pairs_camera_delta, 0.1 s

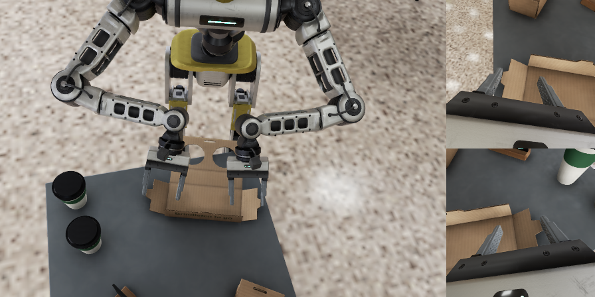R -168 121 1122, -22 95 24, -97 -18 -17, 80. L 67 144 1136, 0 97 25, -100 -1 6, 74. Base. Camera 1085, 9 -50 -86

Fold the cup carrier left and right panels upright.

R: position x=-25 y=-1 z=+3 rotation rx=+0.1 ry=+5.0 rz=-4.0 grip=-36 | L: position x=+24 y=+3 z=+3 rotation rx=+0.6 ry=-4.9 rz=+3.5 grip=-37 | base forward=+0 left=+0 turn_left=+0.0
